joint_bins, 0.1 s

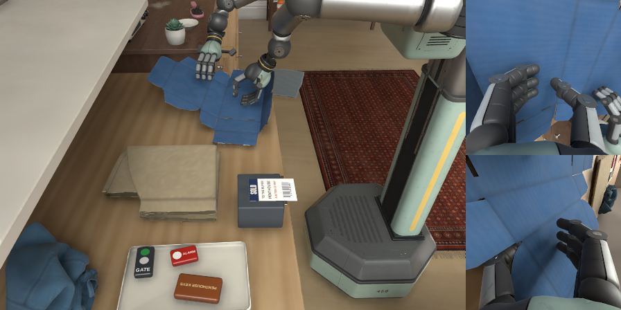R joints 73 39 -89 58 -45 34 39, 704 -182 50, 20 71 -67, 17 65 74, 46, tips 0 -34 145, 23 30 146, 0 30 147, -23 30 146. L joints 94 -9 -123 88 -56 -28 -2, 576 -95 25, 54 -8 -84, 83 -13 55, 18, tips 0 21 145, 23 -15 145, 0 -15 145, -23 -15 145. Torso joints 726. Base. Camera 602 1086 721, 0 -77 -64, -100 1 -1

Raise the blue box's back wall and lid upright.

126 131 130 133 131 125 127 86 128 128 128 128 128 128 128 128 128 128 128 128 128 128 128 128 128 128 128 51 128 128 128 128 127 128 128 127 128 128 127 128 128 128 128 128
